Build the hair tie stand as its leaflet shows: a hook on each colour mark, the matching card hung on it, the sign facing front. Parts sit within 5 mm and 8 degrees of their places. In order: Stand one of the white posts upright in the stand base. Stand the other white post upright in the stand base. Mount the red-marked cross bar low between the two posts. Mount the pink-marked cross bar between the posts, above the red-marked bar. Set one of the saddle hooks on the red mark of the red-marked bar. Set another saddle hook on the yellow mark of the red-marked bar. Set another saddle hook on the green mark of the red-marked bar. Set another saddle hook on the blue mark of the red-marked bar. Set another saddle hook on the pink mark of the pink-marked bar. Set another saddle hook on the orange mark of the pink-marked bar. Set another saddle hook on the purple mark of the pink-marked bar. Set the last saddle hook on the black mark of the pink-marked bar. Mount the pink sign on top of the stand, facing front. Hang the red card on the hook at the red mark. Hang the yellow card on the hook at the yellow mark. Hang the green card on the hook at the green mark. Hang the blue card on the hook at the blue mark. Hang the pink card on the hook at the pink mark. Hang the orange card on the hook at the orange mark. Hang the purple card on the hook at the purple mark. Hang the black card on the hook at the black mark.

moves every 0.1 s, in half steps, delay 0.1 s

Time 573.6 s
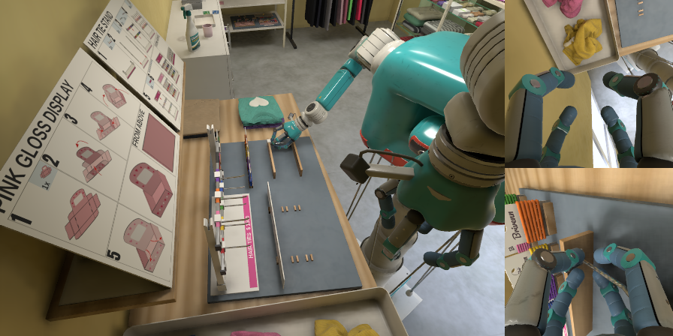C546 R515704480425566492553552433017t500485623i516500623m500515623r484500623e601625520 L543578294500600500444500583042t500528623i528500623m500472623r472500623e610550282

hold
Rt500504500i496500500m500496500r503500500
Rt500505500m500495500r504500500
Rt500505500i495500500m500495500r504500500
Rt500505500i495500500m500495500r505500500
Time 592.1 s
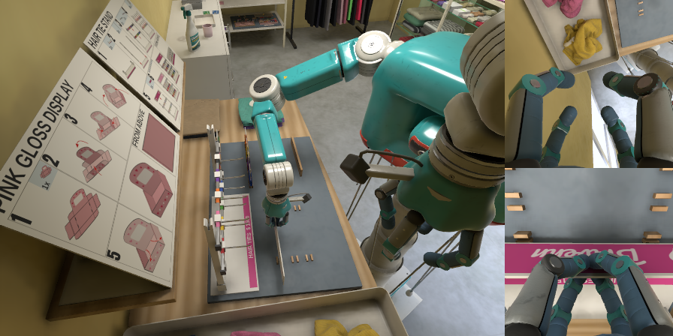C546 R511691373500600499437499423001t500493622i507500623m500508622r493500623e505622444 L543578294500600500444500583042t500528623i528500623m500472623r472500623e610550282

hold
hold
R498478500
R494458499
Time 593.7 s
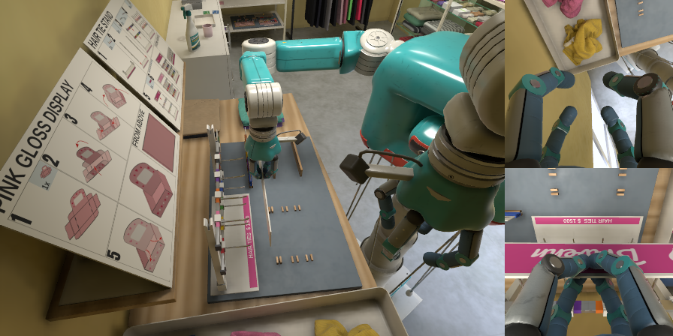C546 R500633373499600498437498422001t500493622i507500623m500508622r493500623e499593445 L543578294500600500444500583042t500528623i528500623m500472623r472500623e610550282

R480400500e505424495
R469406500498500502500e508428498
R445432499e508448490
R421458494t500522483i466500468m501468471r533500469e506470480
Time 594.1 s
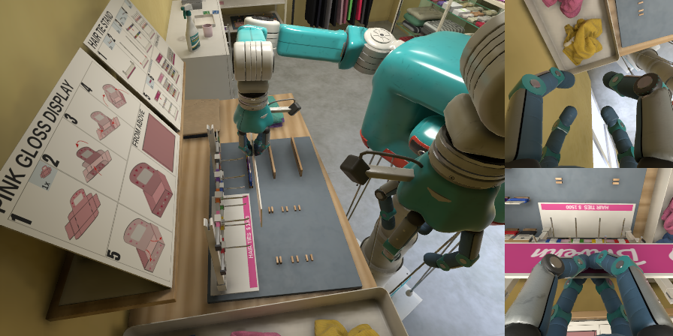C546 R494613372498600497438496422001t500493622i507500623m500508622r493500623e500578444 L543578294500600500444500583042t500528623i528500623m500472623r472500623e610550282

R413480493
R419488492
R440494494
R461496498
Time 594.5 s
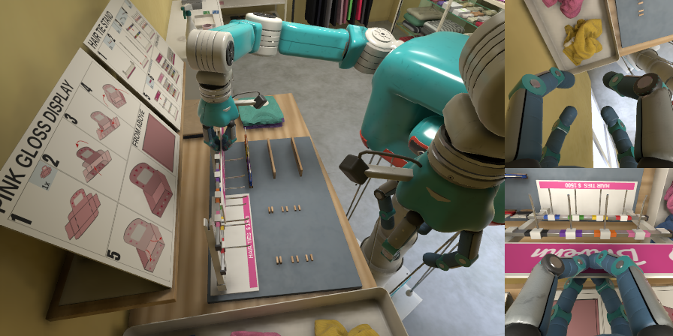C546 R476609370498600497438497422001t500493622i507500623m500508622r493500623e501574438 L543578294500600500444500583042t500528623i528500623m500472623r472500623e610550282

R482496500
hold
hold
R502498502
R500498502
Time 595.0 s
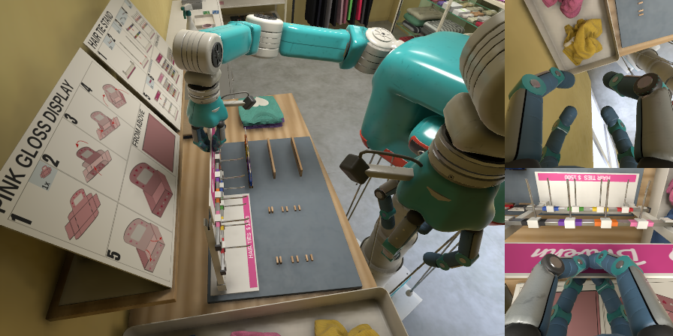C546 R472609370497600498438496422001t500493622i507500623m500508622r493500623e502574435 L543578294500600500444500583042t500528623i528500623m500472623r472500623e610550282

R491504498
R482510493
R484516493500500498500
R491518496m501468471
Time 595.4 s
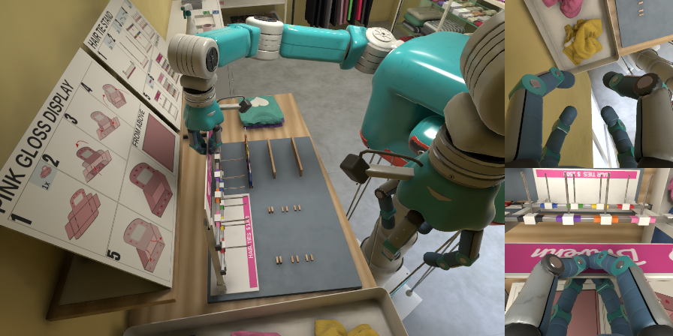C546 R469611369498600497438497422001t500493622i507500623m500508622r493500623e502575434 L543578294500600500444500583042t500528623i528500623m500472623r472500623e610550282

R496518501500500498500m501468471
R498518502500498498500m501468471
R498514500499498496500i466500467m501468471r533500468
R498510500501500494500m501468471
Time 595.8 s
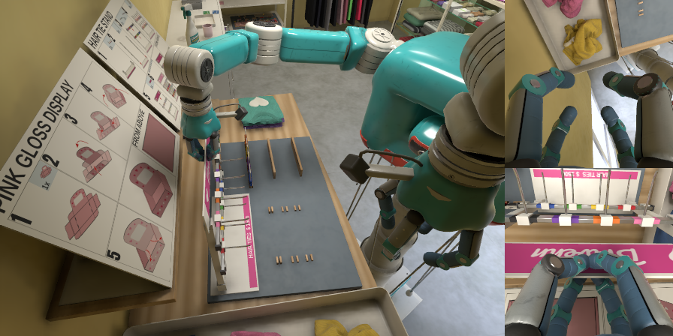C546 R468616369500600497439498421001t500493622i507500623m500508622r493500622e501577433 L543578294500600500444500583042t500528623i528500623m500472623r472500623e610550282

R498508500500502492500m501468471
R500506500501500494500t501522483m501468471
Rt501522483m501468471
Rt501522483m501468471
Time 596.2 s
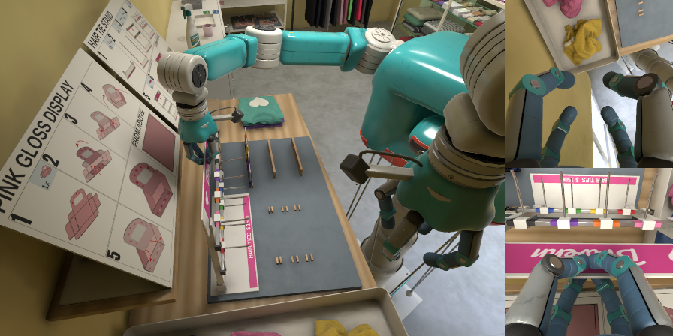C546 R467617368505600498438501421001t500493622i507500623m500508622r493500622e502579430 L543578294500600500444500583042t500528623i528500623m500472623r472500623e610550282

R500500502t501522483m501468471
Rt501522483m502468471
Rt500517488i472500477m501474480r527500478
Rt500506497i489500494m501490495r510500494
Rt500499500i501500500m500501500r499500500
Rt500498500i502500500m500502500r498500500
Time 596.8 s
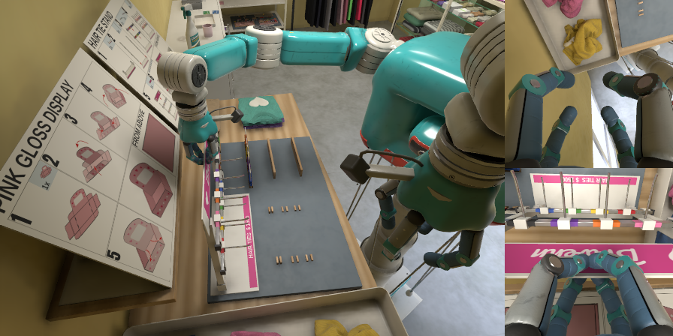C546 R467617369504600498438501421003t500492622i507500623m500508622r492500623e502579430 L543578294500600500444500583042t500528623i528500623m500472623r472500623e610550282

Rt500497500i503500500m500503500r497500500
Rt500496500i504500500m500504500r497500500
Rt500493500i508500500m500507500r493500500
Rt500493500i508500500m500507500
Rt500496500i505500500m500504500
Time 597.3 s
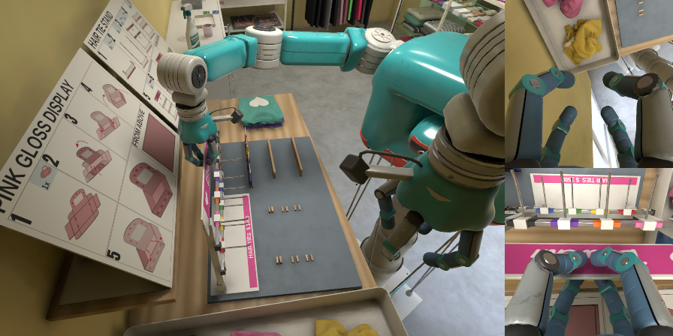C546 R467618369504600498438501421013t500487622i512500623m500513622r487500623e502579430 L543578294500600500444500583042t500528623i528500623m500472623r472500623e610550282

Ri502500500
hold
Rt500500501m500500501
hold
hold
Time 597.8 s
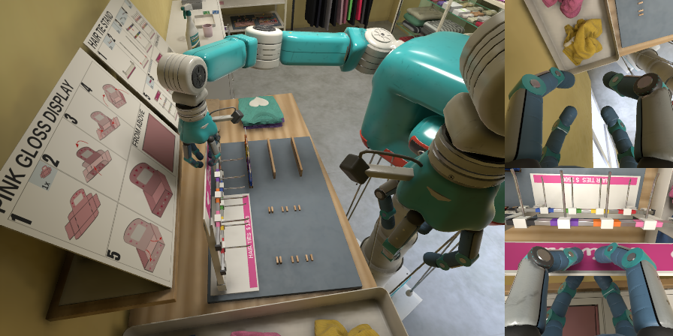C546 R467618369504600498438501421021t500483623i517500623m500517623r483500623e501579430 L543578294500600500444500583042t500528623i528500623m500472623r472500623e610550282

hold
R498482500t500498500i502500500m500501500r498500500
R496466501
R511448502
R533440503m500501500
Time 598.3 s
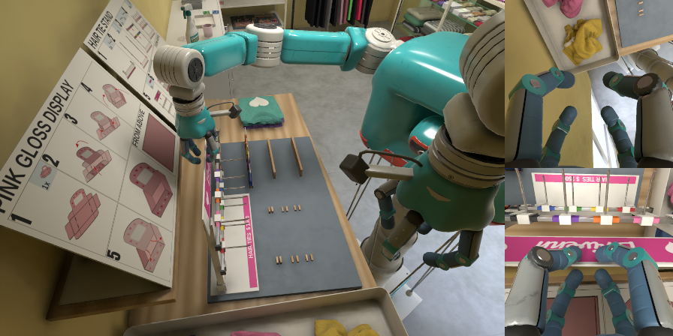C546 R466613369504600498438501421023t500481623i518500623m500518623r482500623e502577429 L543578294500600500444500583042t500528623i528500623m500472623r472500623e610550282

R567458507e497476537
R591484514e496480558
R589510535e494492573
R573528557e497504586
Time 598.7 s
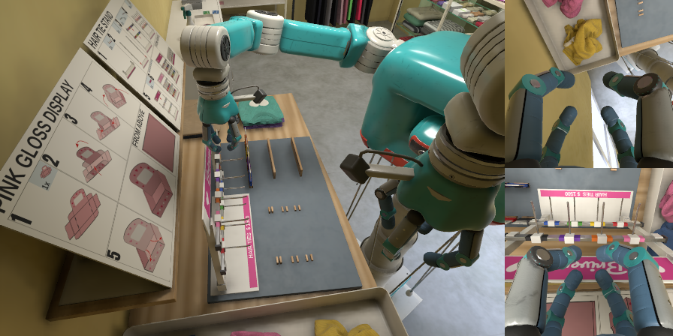C546 R481607371504600498438501421024t500481623i519500623m500519623r481500623e502572436 L543578294500600500444500583042t500528623i528500623m500472623r472500623e610550282

R542544577500502500500
R514552589
R497556593
R490558592500500500500
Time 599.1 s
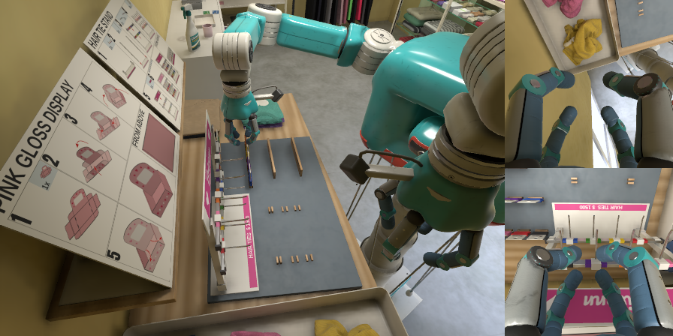C546 R488617387503600498438500422024t500481623i519500623m500519623r481500623e502575456 L543578294500600500444500583042t500528623i528500623m500472623r472500623e610550282

R486558591
R482558590
R477560588502500502500
R475560585
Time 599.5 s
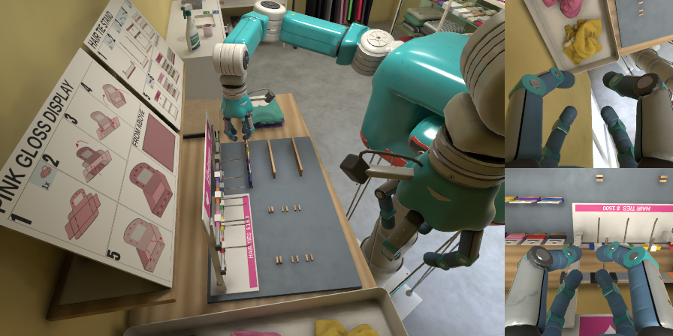C546 R485631407503600498438500422024t500481623i519500623m500519623r481500623e506579474 L543578294500600500444500583042t500528623i528500623m500472623r472500623e610550282

R472562581
R467564578500502502500
R462566575
R460568572
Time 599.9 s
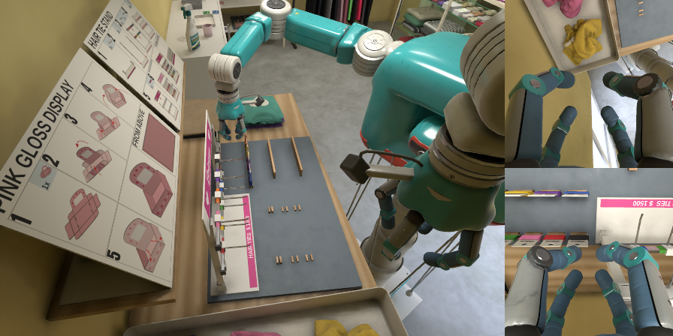C546 R478645424502600499437500422024t500481623i519500623m500519623r481500623e512581486 L543578294500600500444500583042t500528623i528500623m500472623r472500623e610550282

R456572566500500502500
R453574561
R452576553500500502500
R450578547501502504500
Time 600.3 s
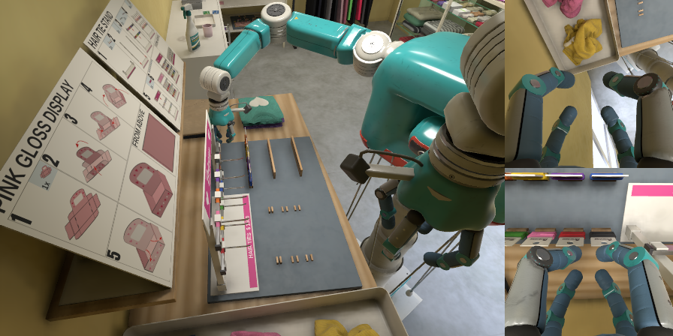C546 R467661438501600499437500422024t500481623i519500623m500519623r481500623e514586490 L543578294500600500444500583042t500528623i528500623m500472623r472500623e610550282

R456582536
R466580523
R482566512
R495546505
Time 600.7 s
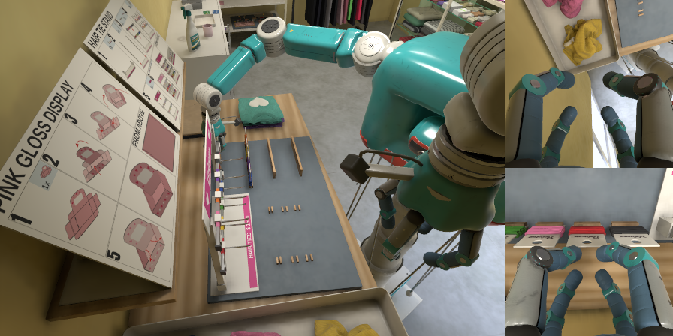C546 R458679444500600499436499423024t500481623i519500623m500519623r481500623e511596487 L543578294500600500444500583042t500528623i528500623m500472623r472500623e610550282

R500522502
hold
hold
hold
R502510500502498500500t500501500i499500500m500499500r501500500
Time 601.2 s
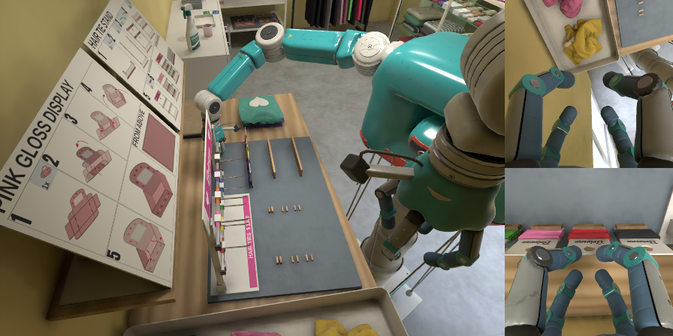C546 R458684445500600499436499423024t500481623i519500623m500519623r481500623e510599485 L543578294500600500444500583042t500528623i528500623m500472623r472500623e610550282

R504526497
R504540497502500500500
R502544502e495522485
R502540502e495520485
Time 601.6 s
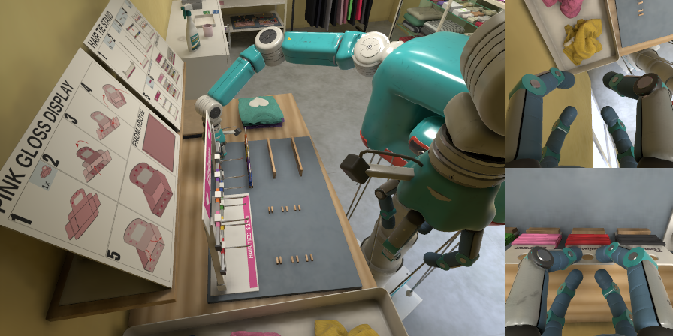C546 R458689444500600500437500423023t500482623i518500623m500518623r482500623e510603483 L543578294500600500444500583042t500528623i528500623m500472623r472500623e610550282

R500528502
R502514502
hold
hold
